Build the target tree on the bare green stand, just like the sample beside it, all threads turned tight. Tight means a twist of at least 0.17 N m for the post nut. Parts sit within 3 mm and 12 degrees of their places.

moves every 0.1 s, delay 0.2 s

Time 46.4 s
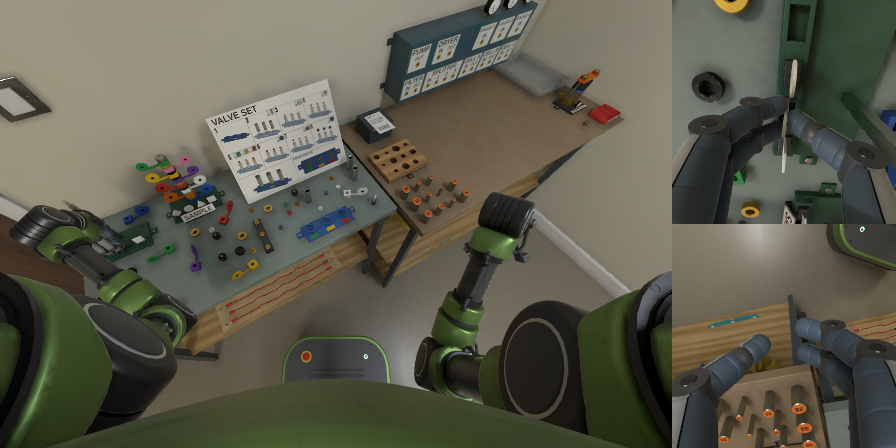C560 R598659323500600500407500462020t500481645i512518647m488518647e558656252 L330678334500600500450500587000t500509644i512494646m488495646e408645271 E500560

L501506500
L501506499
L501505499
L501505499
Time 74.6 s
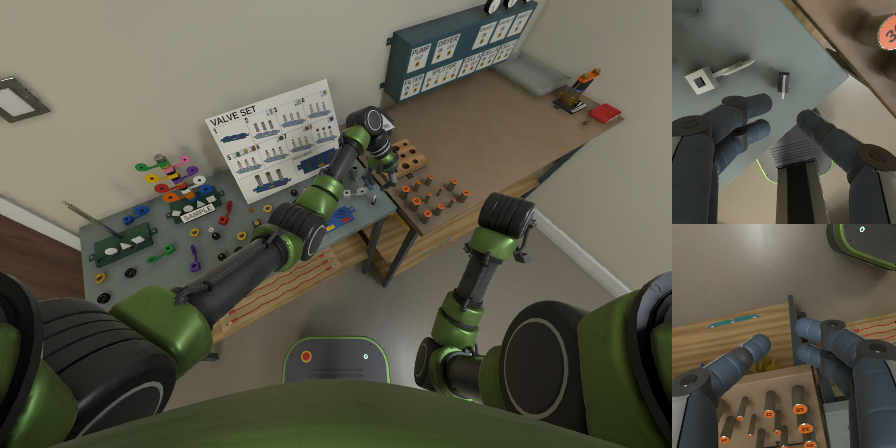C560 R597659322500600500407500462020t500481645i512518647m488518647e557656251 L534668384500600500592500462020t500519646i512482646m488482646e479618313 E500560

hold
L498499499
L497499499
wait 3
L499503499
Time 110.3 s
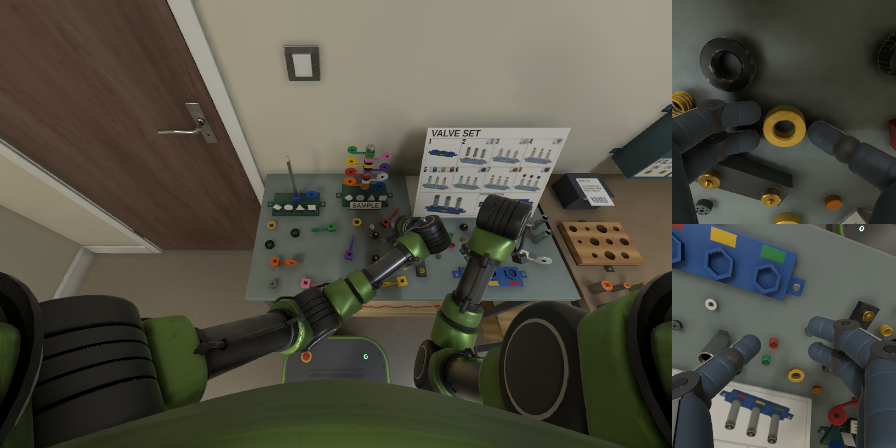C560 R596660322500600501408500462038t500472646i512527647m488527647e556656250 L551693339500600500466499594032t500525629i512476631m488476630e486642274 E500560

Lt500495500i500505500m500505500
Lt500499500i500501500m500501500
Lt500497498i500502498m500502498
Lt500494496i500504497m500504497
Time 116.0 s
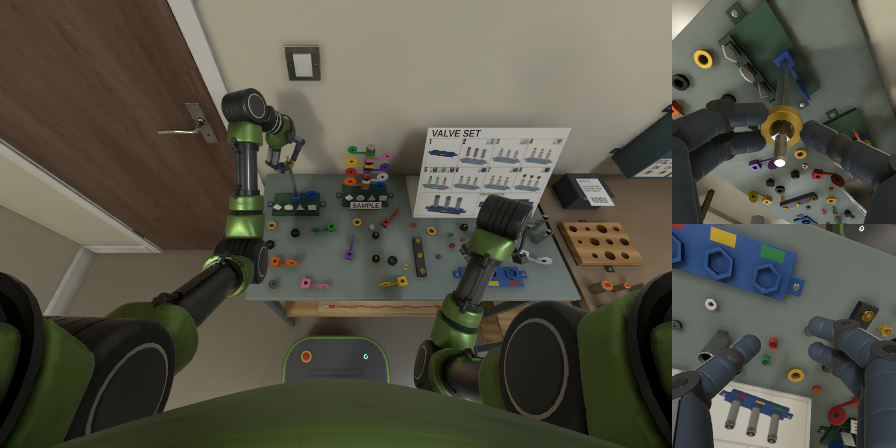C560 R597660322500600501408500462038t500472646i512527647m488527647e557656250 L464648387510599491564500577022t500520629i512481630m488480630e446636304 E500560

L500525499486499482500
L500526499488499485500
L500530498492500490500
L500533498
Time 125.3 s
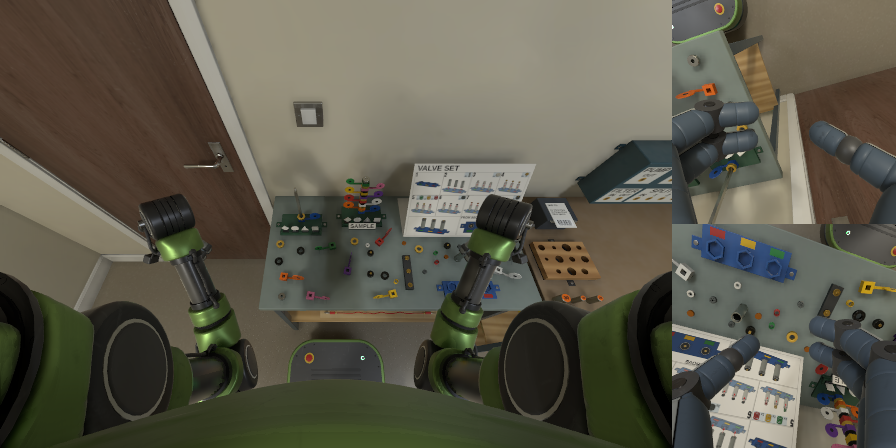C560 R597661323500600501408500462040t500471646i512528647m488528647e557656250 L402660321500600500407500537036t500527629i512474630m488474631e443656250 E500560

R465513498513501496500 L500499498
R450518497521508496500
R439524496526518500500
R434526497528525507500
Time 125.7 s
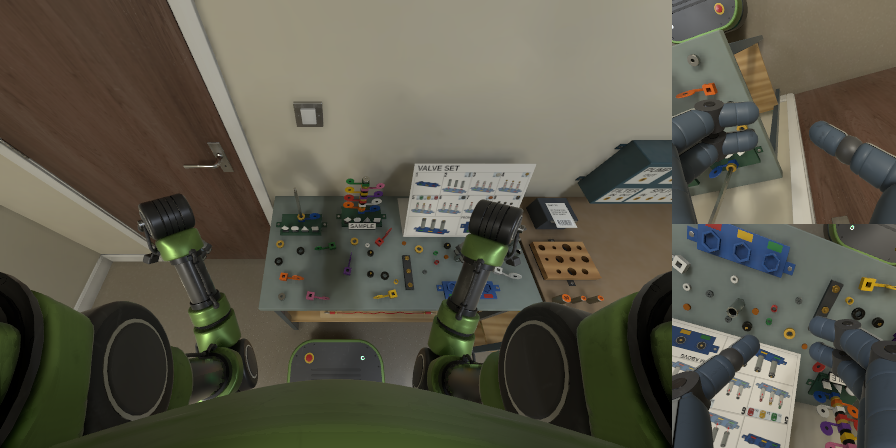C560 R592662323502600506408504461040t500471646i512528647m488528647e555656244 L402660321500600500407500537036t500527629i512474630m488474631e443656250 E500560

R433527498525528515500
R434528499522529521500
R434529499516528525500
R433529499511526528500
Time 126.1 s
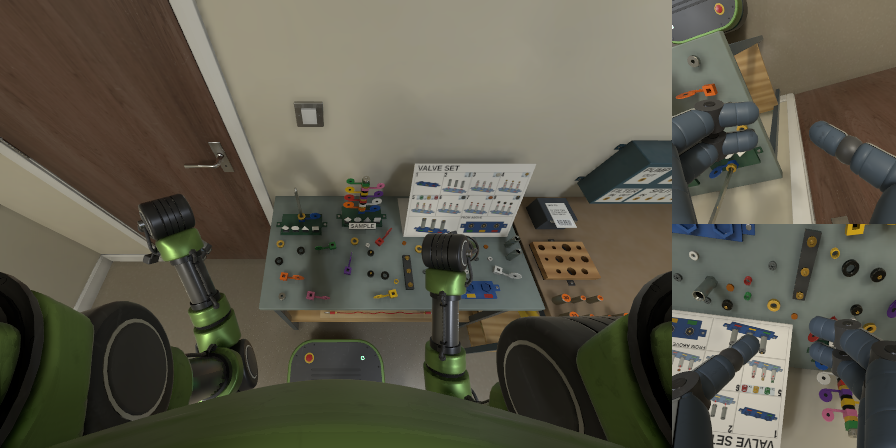C560 R571670323503594533401508485040t500471646i512528647m488528647e557653223 L402660321500600500407500537036t500527629i512474630m488474631e444656251 E500560

R432528500506526531500
R431528499503526533500
R431527500499528534500
R431526500496530535500
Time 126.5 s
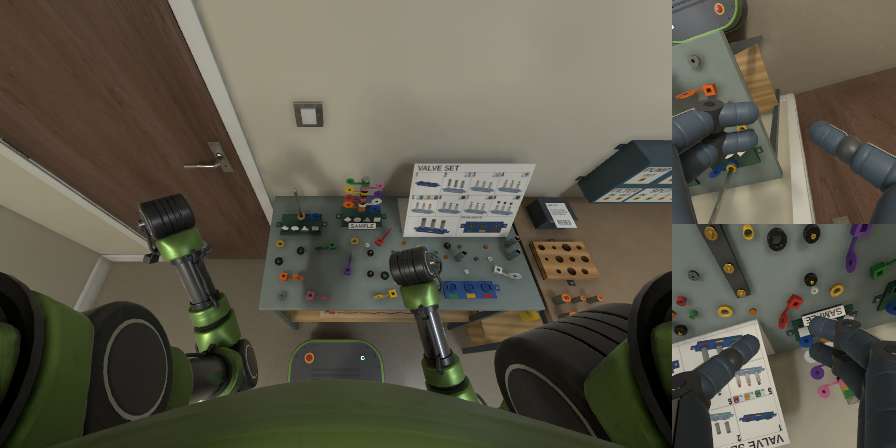C560 R549680323489587549403480514040t500471646i512528647m488528647e564652220 L402660321500600500407500537036t500527629i512474630m488474631e443656250 E500560

R430525501493533536500
R429524500490535536500
R428523501488538535500
R427521501486540534500
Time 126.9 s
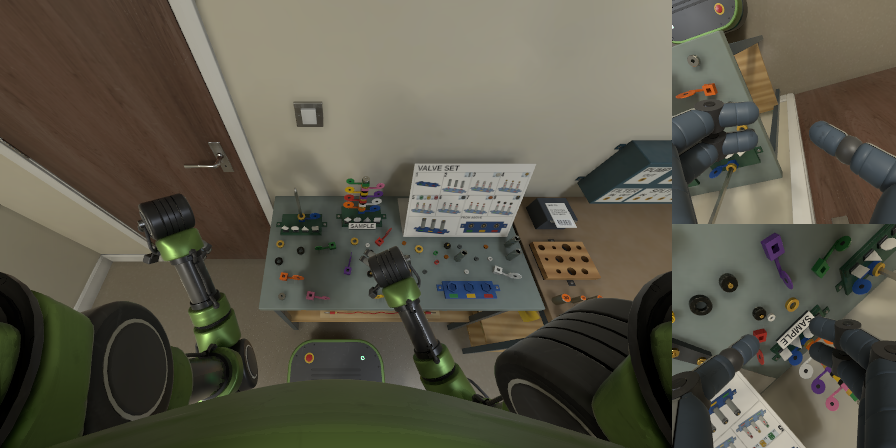C560 R527688324474580554427447543040t500471646i512528647m488528647e566653226 L402660321500600500407500537036t500527629i512474630m488474631e443656250 E500560

R427519501484541531500
R426517501482541527500
R425515502480541521500
R424514502478538515500
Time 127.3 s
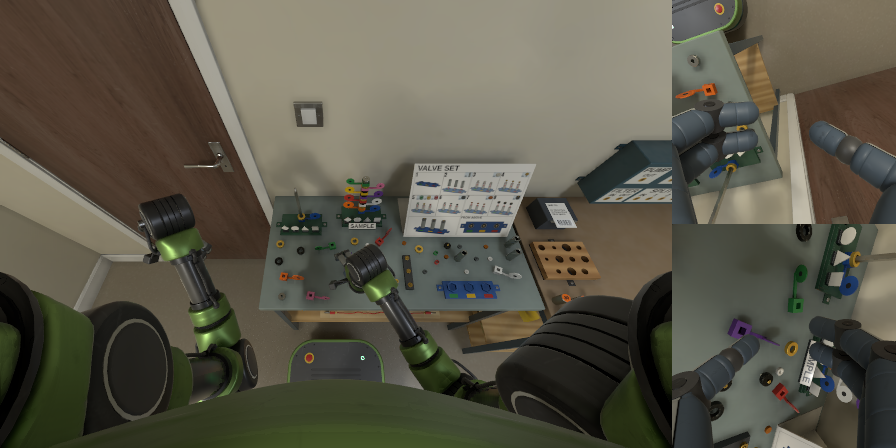C560 R500696324470577557482437576040t500471646i512528647m488528647e562656237 L402660321500600500407500537036t500527629i512474630m488474631e443656250 E500560

R423513502478530505500
R422512503478519496500
R424512504478507487500
R429511504479499482500
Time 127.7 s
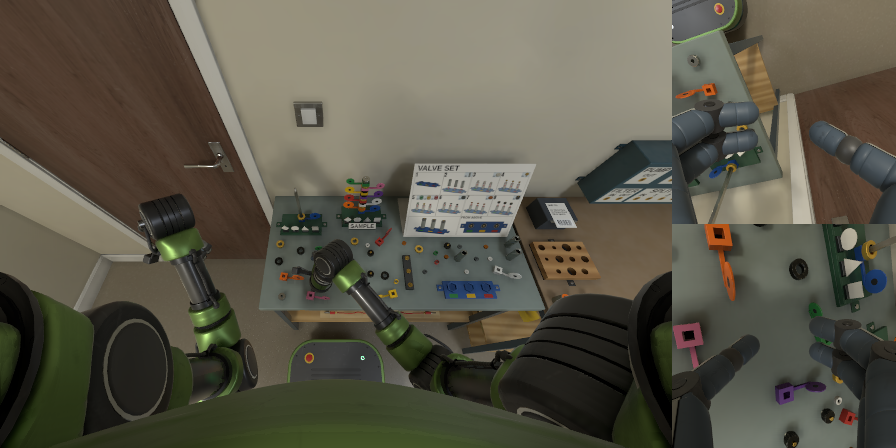C560 R479702324479584550520454586040t500471646i512528647m488528647e553656249 L402660321500600500407500537036t500527629i512474630m488474631e443656250 E500560

R444510502483495482500
R461508501487495486500
R479505500
hold
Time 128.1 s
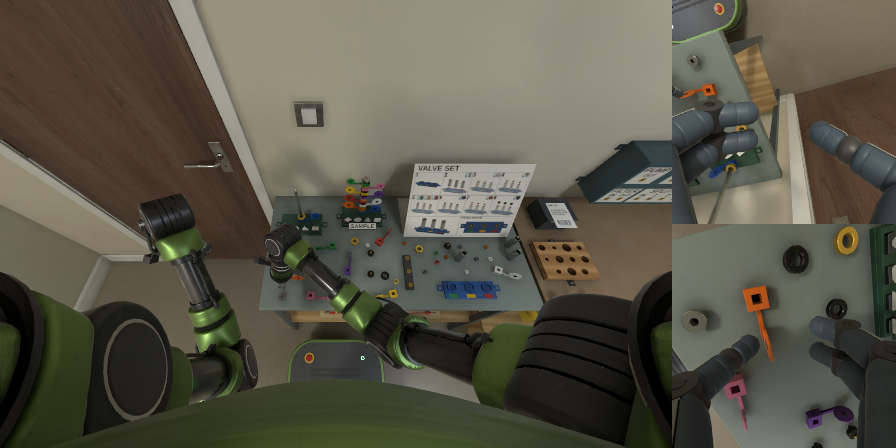C560 R457706325497595530518471594040t500471646i512528647m488528647e528649269 L402660321500600500407500537036t500527629i512474630m488474631e444656250 E500560

R499500499499499499500
hold
hold
hold
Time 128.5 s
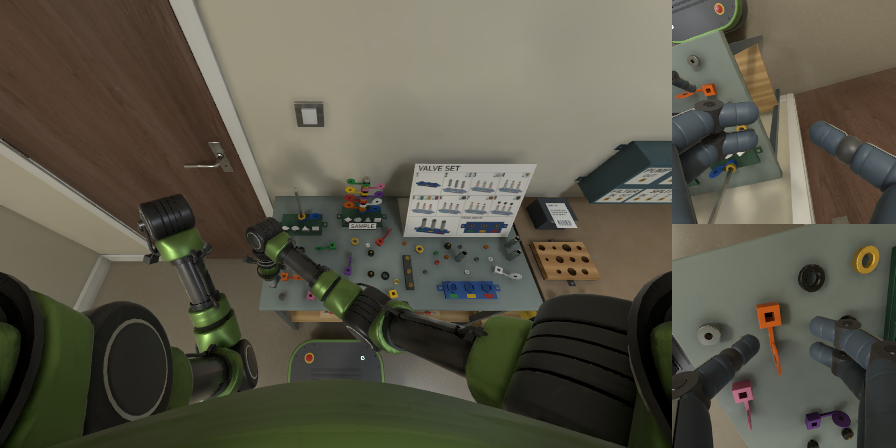C560 R452708325503597524513476596040t500471646i512528647m488528647e520644275 L403660321500600500407500537036t500527629i512474630m488474631e444656250 E500560

R500504499498500500500
R501510499496501501500
R502520500492501501500
R502529501488501502500
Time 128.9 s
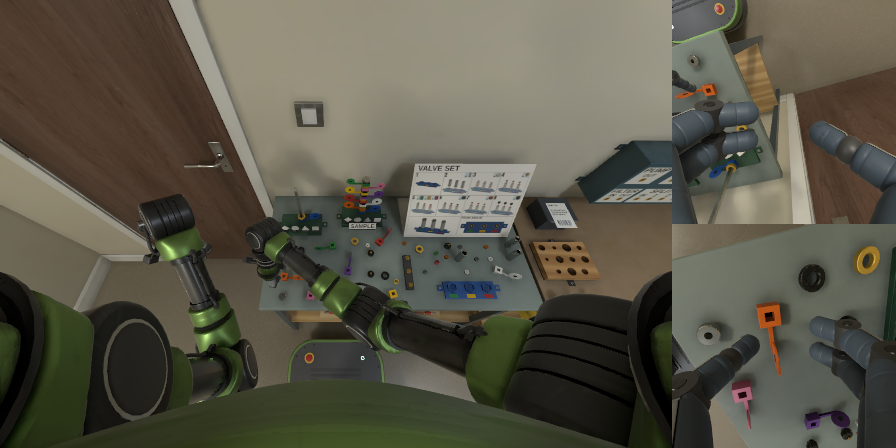C560 R452708325503597524513476596040t500471646i512528647m488528647e520644275 L403660321500600500407500537036t500527629i512474630m488474631e444656250 E500560

R501535502486500502500
R501537501485500502500
R501531501488500502500
R502522500491500502500
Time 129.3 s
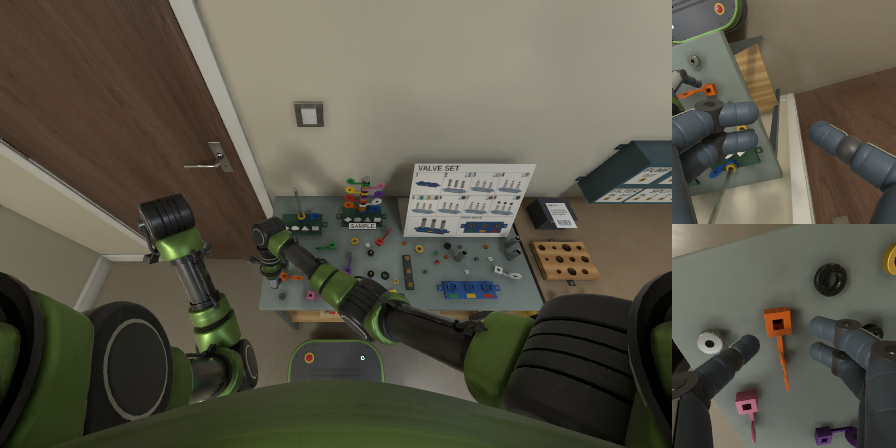C560 R452717325502599512514487598040t500471646i512528647m488528647e517641280 L402660321500600500407500537036t500527629i512474630m488474631e444656250 E500560

R502512499
hold
hold
hold
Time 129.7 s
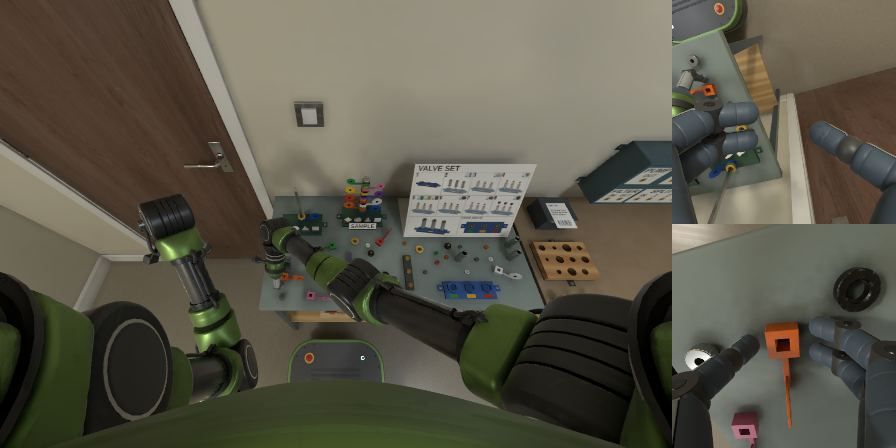C560 R452725325500600501514499599040t500471646i512528647m488528647e512634288 L403660321500600500407500537036t500527629i512474630m488474631e444656250 E500560

hold
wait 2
R502499499
hold
hold
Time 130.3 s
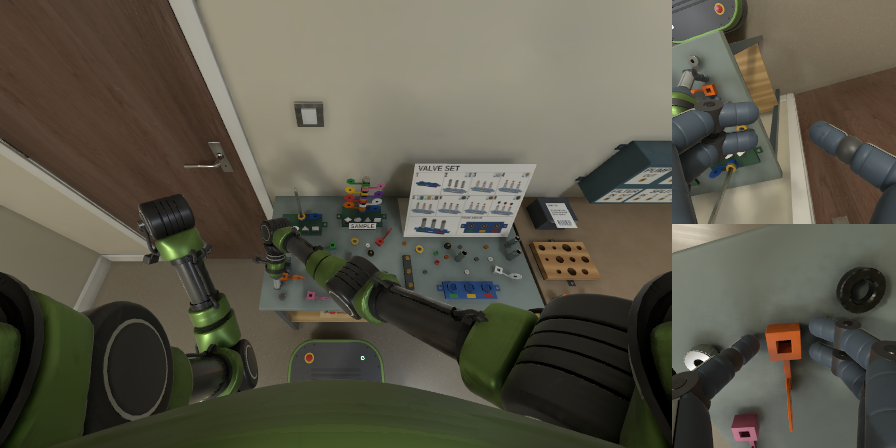C560 R452726325500600500514500599040t500471646i512528647m488528647e511633288 L403660321500600500407500537036t500527629i512474630m488474631e444656250 E500560

R502499499
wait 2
Rt500505500i500496500m500495500
Rt500506500i500495500
Rt500506500i500495500m500495500
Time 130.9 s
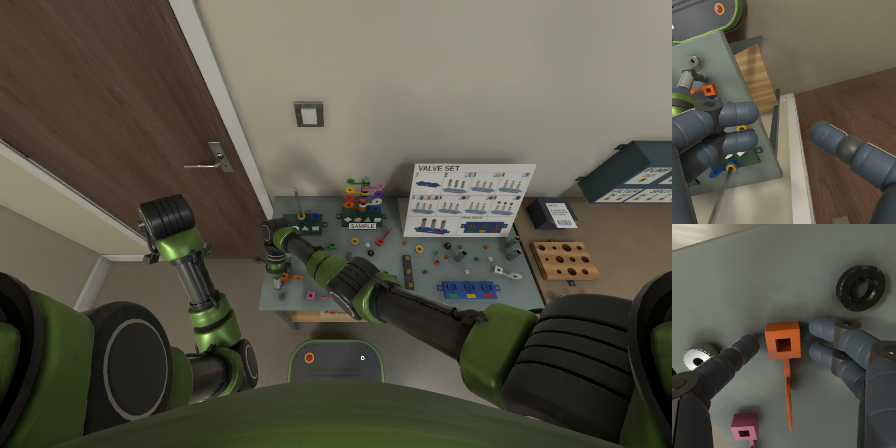C560 R452726325500600500514500599040t500471646i512528647m488528647e512634288 L403660321500600500407500537036t500527629i512474630m488474631e444656250 E500560

Rt500506500i500495500m500495500
Rt500506500i500495500m500495500
Rt500506500i500495500m500495500
Rt500501500i500495500m500498500
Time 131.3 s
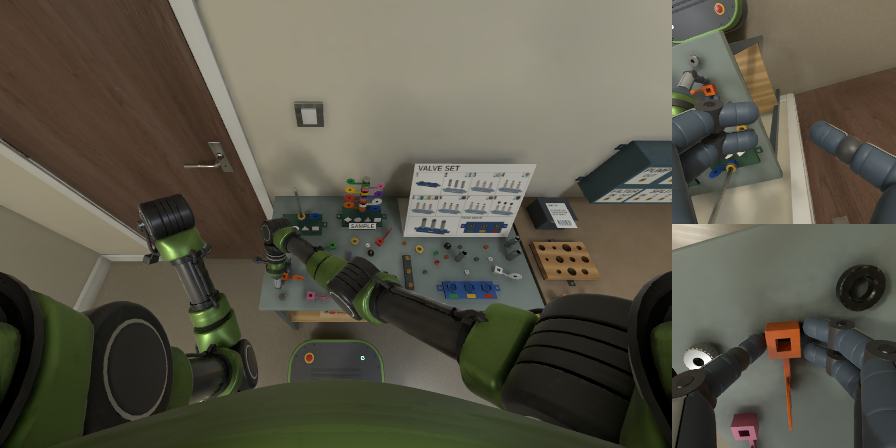C560 R452726325500600500514500599028t500478646i512523647m488522647e512634288 L403660321500600500407500537036t500527629i512474630m488474631e444656250 E500560

Rt500504498i500497499m500497499
R501499499t500510495i500493497m500492497
Rt500516493i500490496m500488496
R501498499t500516494i500489496m500488496
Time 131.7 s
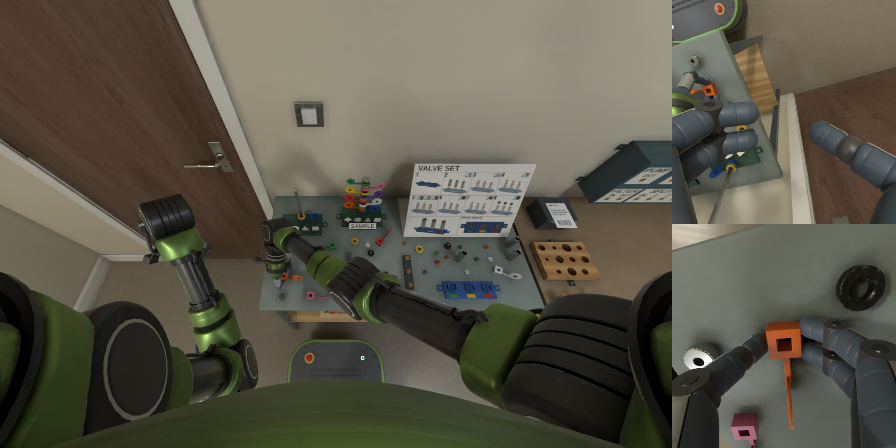C560 R452726325500600500514500599023t500480646i512520647m488520647e512634288 L403660321500600500407500537036t500527629i512474630m488474631e444656250 E500560

R500492501501500502500
R498484505504498505500t500514495
R493473514510487510500i500488496
R489464524516472514500
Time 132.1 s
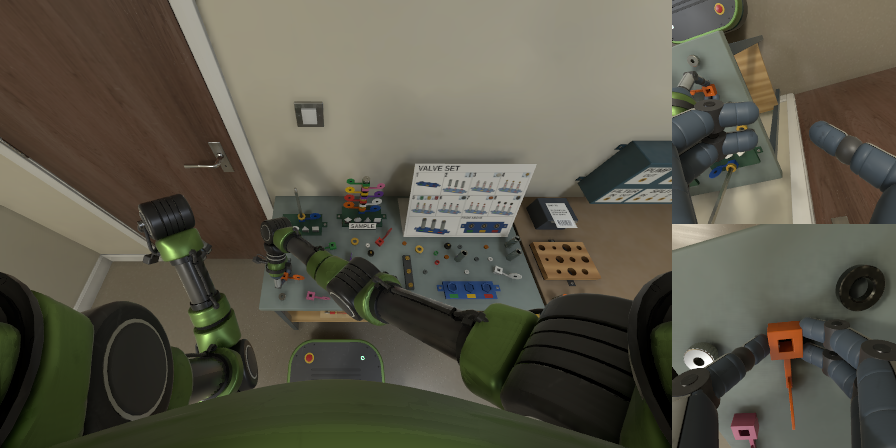C560 R452725325500600500514500599021t500482645i512520646m488520647e512634288 L403660321500600500407500537036t500527629i512474630m488474631e444656250 E500560

R483458533519456512500
R480455540520446506500
R476454545520440499500
R477455547518437493500
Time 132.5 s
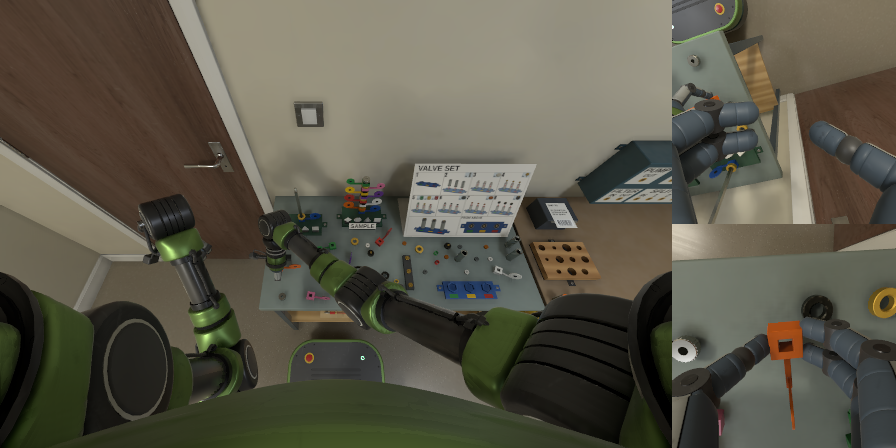C560 R447714334483598514483483597021t500482645i512520646m488520647e514637286 L402660321500600500407500537036t500527629i512474630m488474631e444656250 E500560

R482455547517436488500
R490455546516436485500
R499455544516436484500
R507456542514436483500
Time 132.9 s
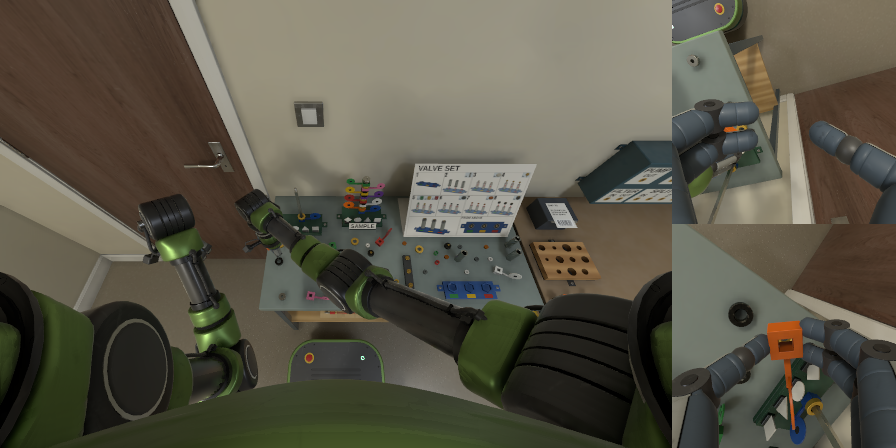C560 R440700350477595520424470558021t500482645i512520646m488520647e503624293 L403660321500600500407500537036t500527629i512474630m488474631e444656250 E500560

R516457541512436482500
R524457542510436481500
R532457542506436480500
R539457541502436479500
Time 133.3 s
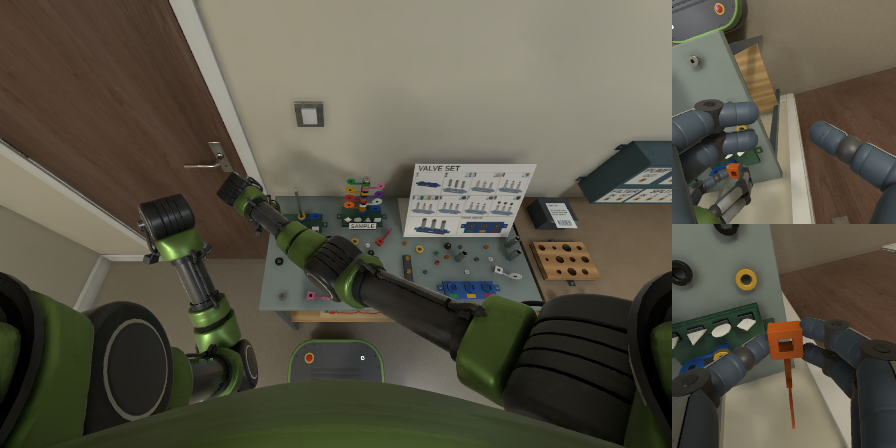C560 R441688362479596519402479497021t500482645i512520646m488520647e501621294 L403660321500600500407500537036t500527629i512474630m488474631e444656250 E500560

R542459539498436480500
R541464536495436482500
R538471532494437485500
R533479527495440489500
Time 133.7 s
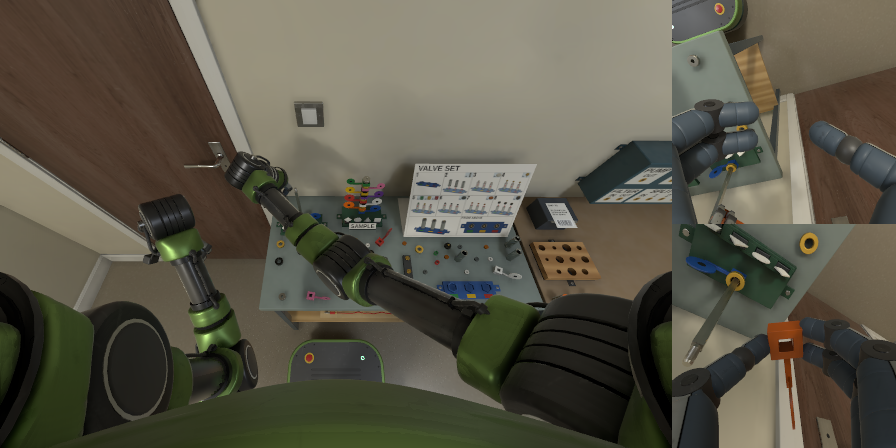C560 R452674376489599510427499432021t500482645i512520646m488520647e506624296 L403660321500600500407500537036t500527629i512474630m488474631e444656250 E500560

R525489520497453494500
R517497513499467497500t500513495m500487495
R510500506500482499500
hold
